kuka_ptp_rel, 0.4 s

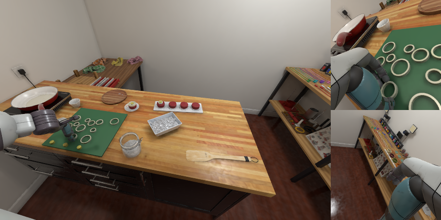R joints 125 102 -82 129 69 -102 65, 422 -585 1307, 0 0 -100, 69 -72 0, 119, tips 21 -14 152, 30 130 154, 6 130 155. L joints 72 95 -87 117 37 -61 96, 484 640 930, 0 0 -100, -62 -79 0, 36, tips 21 -29 153, 29 -87 154, 6 -83 154. Torso joints 539. Base. Head 12 41. Camera 148 17 1525, 74 15 -66, 20 -98 0

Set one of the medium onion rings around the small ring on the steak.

R: PTP_REL {A1 -0.05, A2 0.00, A3 -0.07, A4 -0.08, A5 -0.04, A6 0.09, A7 -0.04}
L: PTP_REL {A1 2.13, A2 0.98, A3 4.97, A4 2.39, A5 5.57, A6 -3.88, A7 -6.07}
L: GRIP(21.1)
